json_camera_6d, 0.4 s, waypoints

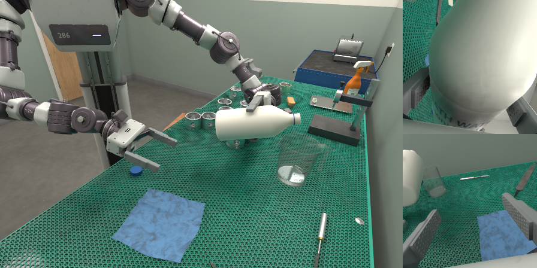R -101 54 598, 91 40 -7, -28 51 -81, 104. L 158 -29 686, -48 52 -71, -20 -85 -49, 95. Camera 1294, 3 -84 -54
{"right": {"position": [-0.101, 0.054, 0.598], "rotation": [0.291, -0.763, -0.578, -0.285, 0.508, -0.813], "gripper": 0.104}, "left": {"position": [0.158, -0.029, 0.686], "rotation": [0.851, 0.092, -0.516, -0.203, -0.850, -0.486], "gripper": 0.095}}

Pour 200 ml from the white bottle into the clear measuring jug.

{"right": {"position": [-0.101, 0.054, 0.598], "rotation": [0.290, -0.763, -0.578, -0.285, 0.508, -0.813], "gripper": 0.104}, "left": {"position": [0.157, -0.039, 0.680], "rotation": [0.871, 0.241, -0.428, -0.021, -0.852, -0.522], "gripper": 0.087}}
